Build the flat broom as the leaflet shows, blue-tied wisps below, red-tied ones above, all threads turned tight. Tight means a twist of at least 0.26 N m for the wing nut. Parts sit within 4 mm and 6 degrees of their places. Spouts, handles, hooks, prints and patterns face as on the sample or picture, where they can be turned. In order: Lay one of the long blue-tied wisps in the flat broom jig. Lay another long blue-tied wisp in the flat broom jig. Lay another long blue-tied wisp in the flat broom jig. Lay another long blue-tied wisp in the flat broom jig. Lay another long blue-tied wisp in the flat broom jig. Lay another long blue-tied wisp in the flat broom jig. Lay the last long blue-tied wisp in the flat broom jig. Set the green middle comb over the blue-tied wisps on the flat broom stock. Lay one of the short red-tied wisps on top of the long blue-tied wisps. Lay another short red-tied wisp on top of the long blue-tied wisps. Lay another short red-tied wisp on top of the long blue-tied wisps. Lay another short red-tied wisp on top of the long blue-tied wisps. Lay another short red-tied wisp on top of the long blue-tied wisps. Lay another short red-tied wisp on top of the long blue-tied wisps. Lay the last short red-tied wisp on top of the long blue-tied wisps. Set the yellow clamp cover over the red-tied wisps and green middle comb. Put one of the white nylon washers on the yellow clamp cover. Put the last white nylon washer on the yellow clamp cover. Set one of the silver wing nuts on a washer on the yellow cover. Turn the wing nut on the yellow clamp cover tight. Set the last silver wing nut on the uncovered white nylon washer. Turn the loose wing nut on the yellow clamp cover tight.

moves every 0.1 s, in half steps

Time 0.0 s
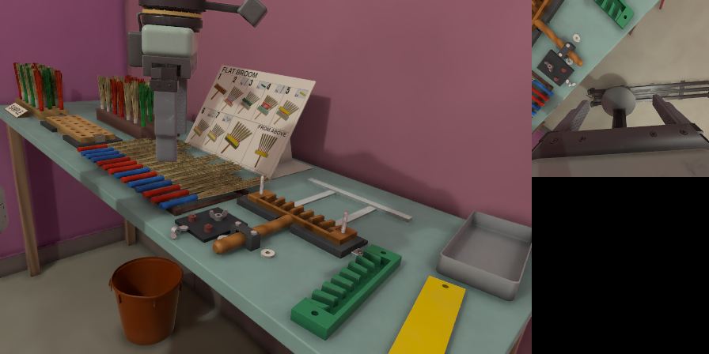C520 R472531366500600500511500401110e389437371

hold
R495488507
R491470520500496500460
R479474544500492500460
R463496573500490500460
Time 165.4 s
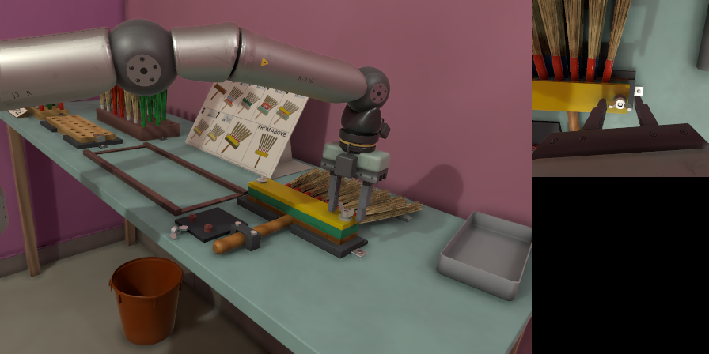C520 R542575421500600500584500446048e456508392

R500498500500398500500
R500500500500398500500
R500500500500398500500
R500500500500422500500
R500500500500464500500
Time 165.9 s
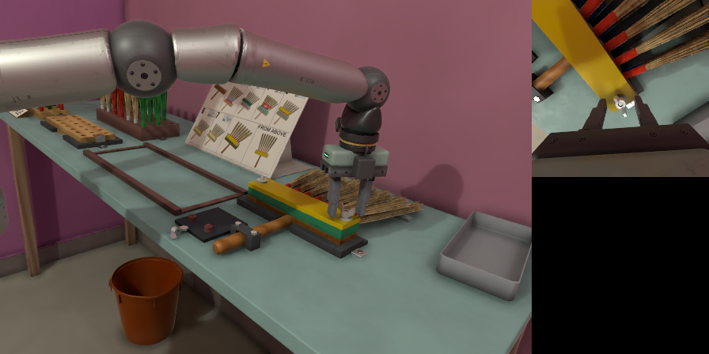C520 R542575421500600500596500527048e457509391

hold
hold
R500500500500500500460
R500500500500500500460
R500500500500500500471
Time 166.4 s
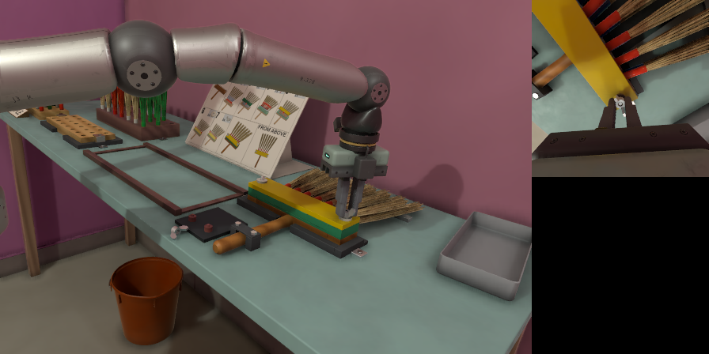C520 R542575421500600500596500528015e457509391

hold
R500500500500524500500
R500500500500566500500
R500500500500592500500
R500500500500600500500
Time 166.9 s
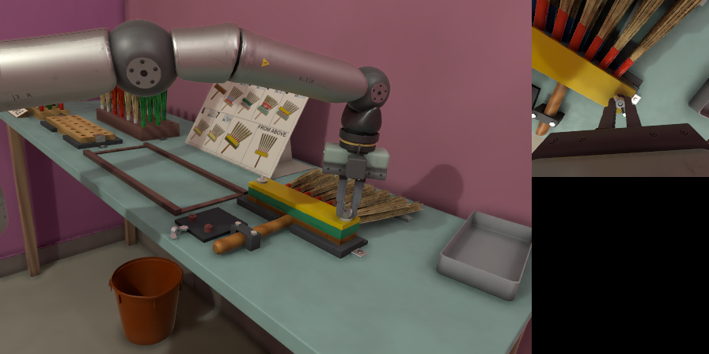C520 R542575421500600500597500476015e456509392

R500500500500602500500e500498498
R500500500500602500500
R500500500500602500500
R500500500500602500500
R500500500500602500500
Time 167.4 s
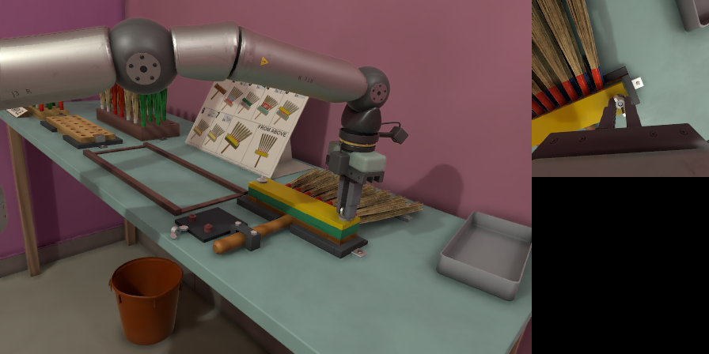C520 R541575421500600500534500406015e456508392

R500500500500602500500
R500500500500600500500
R502500500500600500500
R502500500500602500500
R502500500500602500500
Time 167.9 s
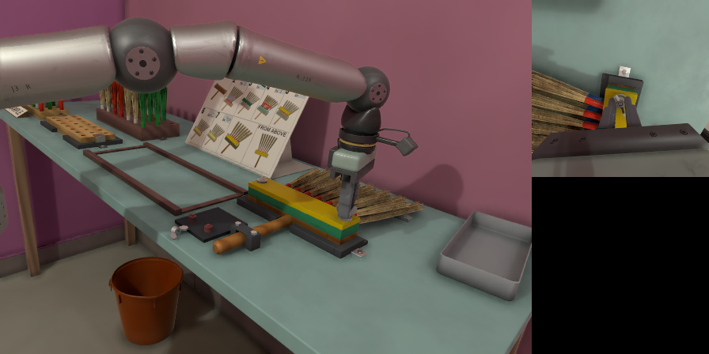C520 R541575421500600500441500419015e456508394

R500500500500602500500
R500500500500602500500
R500500500500578500500
R500500498500536500500
hold
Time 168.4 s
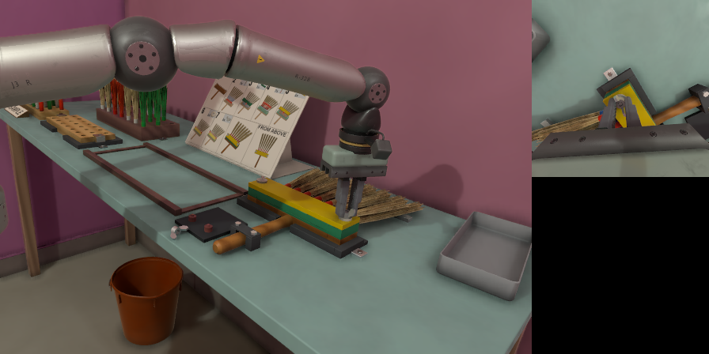C520 R542575421500600500404500472015e455508395

hold
R500500498500500500533
R500500500
hold
hold
